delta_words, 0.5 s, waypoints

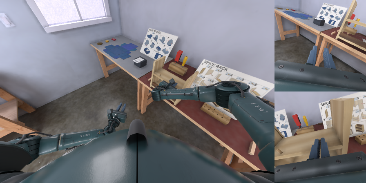R 268 455 473, 73 20 65, 66 0 -75, 6. L -102 553 356, 24 19 95, 97 0 -25, 20. Base. Head 0 49. Camera 1431, 0 75 66, 100 0 0

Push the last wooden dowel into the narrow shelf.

R down 9 tipaway 0 close 6 L right 0 B500500500 E500500
